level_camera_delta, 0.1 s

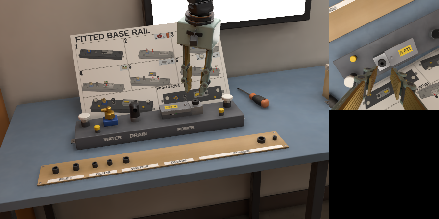R 71 541 1254, -7 99 14, -91 -12 40, 40. Base. Camera 677, -3 45 89, 100 6 0

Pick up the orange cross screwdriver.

R536498512511535514503 B500500500
